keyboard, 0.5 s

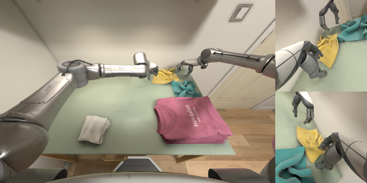R 354 483 611, -7 100 7, -70 -10 70, 53, tips 13 16 134, 25 85 136, 7 86 135, -12 87 132. L 117 499 588, 7 99 8, -71 10 -70, 53, tips 13 -16 134, 25 -86 135, 6 -86 135, -11 -86 132. Base. Head 0 49. Camera 1328, 0 76 66, 100 0 0

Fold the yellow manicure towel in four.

R> a2 f5 w2 e3 x8 thumb 0 4 0 index 0 -3 0 middle 1 -1 0 ring 0 -2 0 L> d2 f4 w2 k1 q4 x7 thumb 1 -5 0 index 0 1 0 middle 0 1 0 ring 0 2 0
